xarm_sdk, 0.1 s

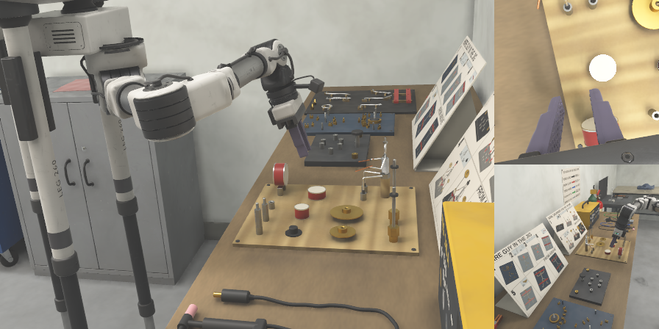R 641 64 101, 30 0 -95, 1 -100 0, 30. Base. Camera 854 -1147 521, -26 90 -34, 97 25 -8
arm.set_servo_cartesian([641.2, 63.6, 101.3, -179.9, -17.7, 0.4])
arm.set_gripper_position(228)
base.move(0.0, 0.0, 0.0)

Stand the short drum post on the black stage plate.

arm.set_servo_cartesian([622.3, 6.5, 101.6, -180.2, -17.5, 0.4])
